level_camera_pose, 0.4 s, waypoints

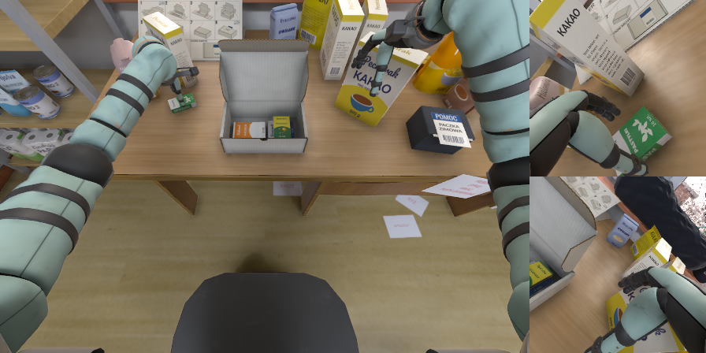R 218 277 393, -10 99 -6, -10 5 99, 81, tips 12 -12 103, 18 90 104, 4 90 105. L -285 451 543, 0 100 0, 45 0 -89, 69, tips 13 1 105, 18 -80 106, 4 -81 105. Base. Head 0 48. Camera 1250, 0 88 47, 100 0 0
R554569348490599494490505599081t500500500i500500500m500500500 L429613386500600500545500411069t500500500i500500500m500500500 B500500500 E500500

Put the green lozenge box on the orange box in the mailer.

Rt500500501m499500500 L429620386500600500545500411065t500495500i500504500m500502500
